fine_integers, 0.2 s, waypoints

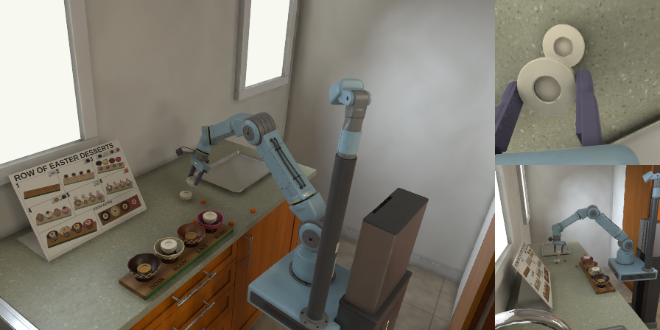R 673 25 99, 14 41 -90, 95 -31 1, 50. Base. Camera -422 1034 884, 56 -71 -43, -76 -64 7
67265,2452,9930,-22971,-16671,-5236,5040,0,0,0

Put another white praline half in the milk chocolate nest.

63366,5907,10883,-22812,-16856,-5093,4766,-3,9,0
